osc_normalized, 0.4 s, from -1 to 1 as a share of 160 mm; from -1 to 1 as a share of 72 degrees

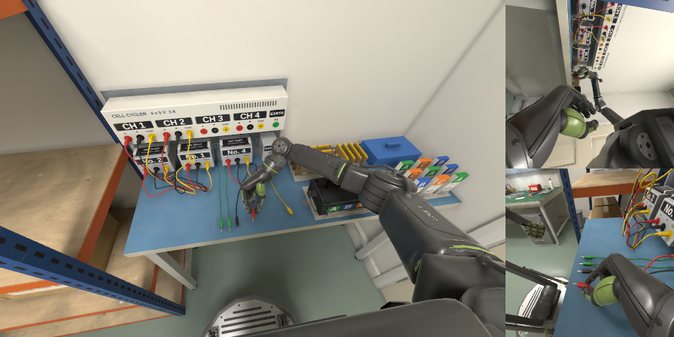R 412 -59 45, -64 6 -77, 18 98 -8, 0, tips 16 36 124, 16 57 126, 7 45 63, -10 42 56, -22 41 51. L 71 214 47, -6 -74 67, -96 22 15, 10, tips 15 -34 125, 21 -59 126, 4 -59 126, -13 -60 122, -28 -62 109. Base. Head -9 49. Camera 99 -10 610, 65 -10 -75, -15 -99 0

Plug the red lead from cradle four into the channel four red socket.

[0.088, -0.005, 0.274, 0.059, -0.038, -0.480, 1.00, 0.003, 0.051, -0.018, 0.010, -0.052, -0.021, 0.000, 0.000, 0.000, 0.000, 0.000, 0.000, 0.000, 0.000, 0.000, -0.003, -0.006, 0.002, 0.000, 0.000, 0.000, 0.80, 0.000, 0.000, 0.000, 0.000, 0.000, 0.000, 0.000, 0.000, 0.000, 0.000, 0.000, 0.000, 0.000, 0.000, 0.000, 0.000, 0.000, 0.000, 0.000, 0.000]
